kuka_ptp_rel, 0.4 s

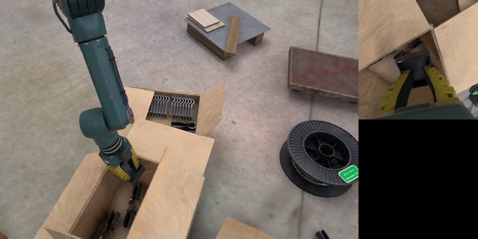R joints -76 -27 41 20 34 -25 -57, 33 149 206, -18 26 -95, -97 -23 12, 24. Torso joints 32. Base. Camera 300 551 1030, -49 -41 -77, -69 72 6

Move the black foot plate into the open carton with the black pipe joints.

PTP_REL {A1 -0.12, A2 1.02, A3 -1.98, A4 0.85, A5 0.08, A6 0.13, A7 0.02}
GRIP(48.1)
